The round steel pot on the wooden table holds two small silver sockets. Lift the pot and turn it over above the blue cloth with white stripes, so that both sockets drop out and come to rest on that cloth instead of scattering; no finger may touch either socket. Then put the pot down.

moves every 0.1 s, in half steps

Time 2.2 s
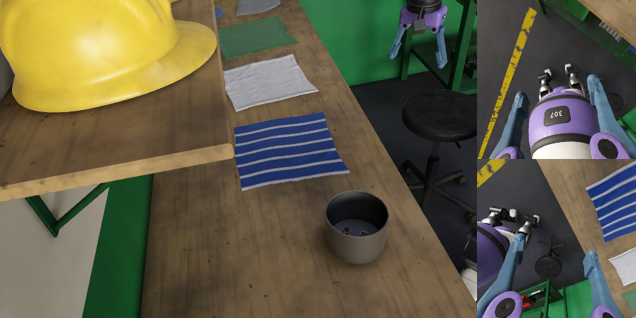C541 R587631470500600500423500564100e604589547 L644629395500600500423500564100e707587348

R500500500500500500460
R493508496494502500460
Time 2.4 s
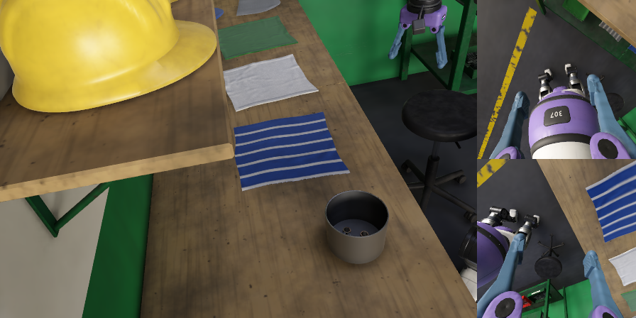C541 R587631470500600499424500565099e604589547 L644629395500600500423500564100e707587348

R481520490485502500460
R469534483477504498460
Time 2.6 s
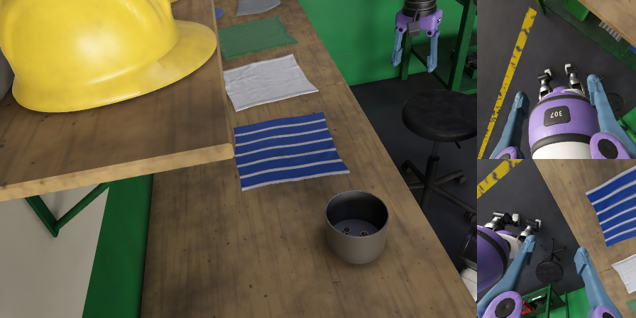C541 R584634468501600492424505565055e604593548 L644629395500600500423500564100e707587348

R459546475470508497470
R453550469468510498500
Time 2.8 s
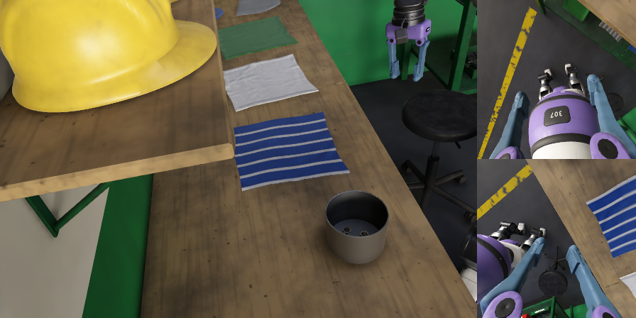C541 R579639465502598481427514567038e605596550 L644629395500600500423500564100e707587348

R452550465468510498500
R450552457467512500500
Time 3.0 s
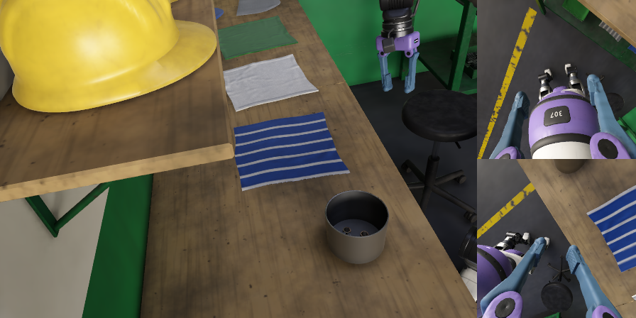C541 R574645461502595469430523567038e605598551 L644629395500600500423500564100e707587348

R448552449468516502500
R448550439470518503500
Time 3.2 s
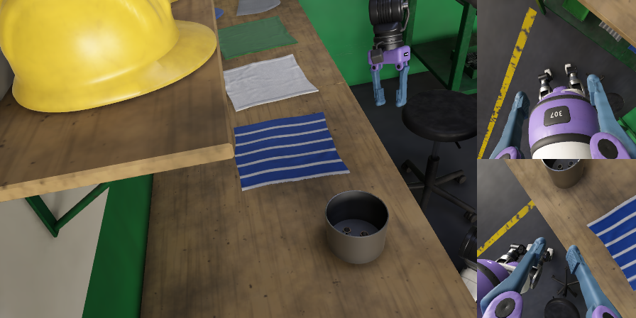C541 R568651455499591458434531568038e604600551 L644629395500600500423500564100e707587348

R447550429474520504500
R449546422479520507500
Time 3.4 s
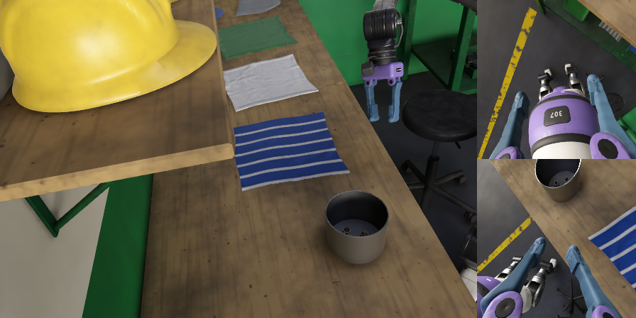C541 R562656447494587450438536570038e600604548 L644629395500600500423500564100e707587348

R454540417484520510500
R461530411491522513500
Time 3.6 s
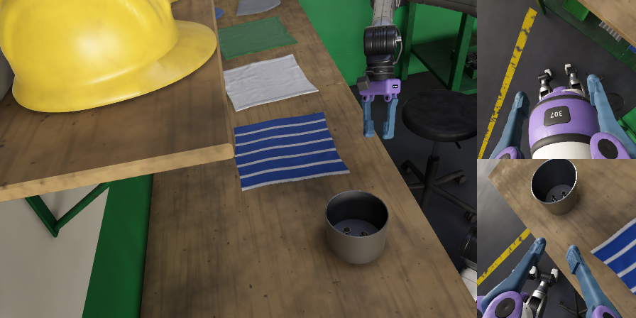C541 R557661438487584447442537572038e594612544 L644629395500600500423500564100e707587348

R466524405496522516500
R470520404501520518500
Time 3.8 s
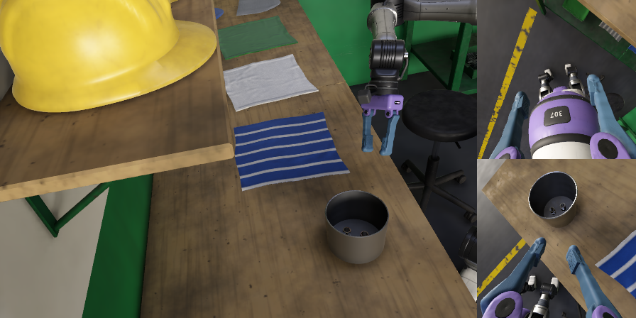C541 R554663427479582447446535576038e588623536 L644629395500600500423500564100e707587348

R473514402505520519500
R480506402510520522500
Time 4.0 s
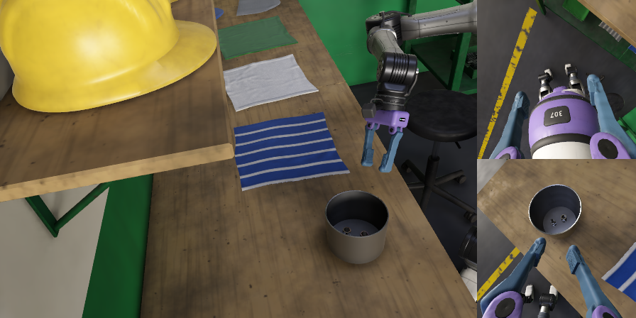C541 R551665416469582451449529581038e583635523 L644629395500600500423500564100e707587348

R485500401512518524500
R490496402515518525500
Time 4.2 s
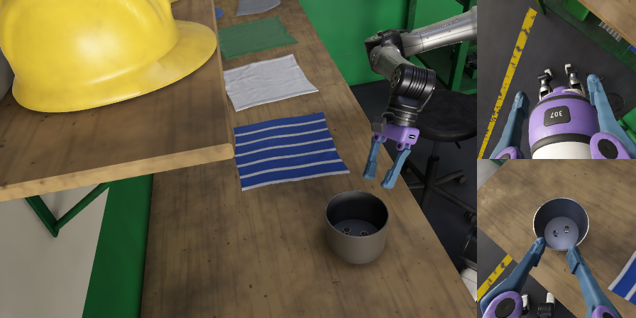C541 R550665405459581458452520585038e580642509 L644629395500600500423500564100e707587348

R492494403517516527500
R495492415517512527500
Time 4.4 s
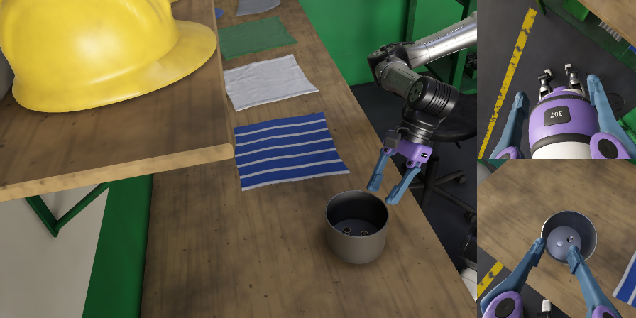C541 R549664395450579466455509589038e579645493 L644629395500600500423500564100e707587348

R498490433516510521500
R499492461510508514500
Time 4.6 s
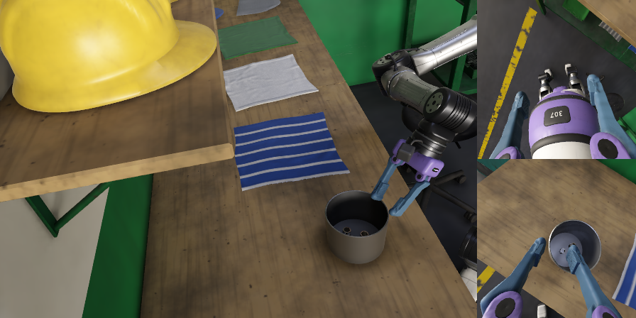C541 R549663388443577472457501590038e579645482 L644629395500600500423500564100e707587348

R500496485
R500500498
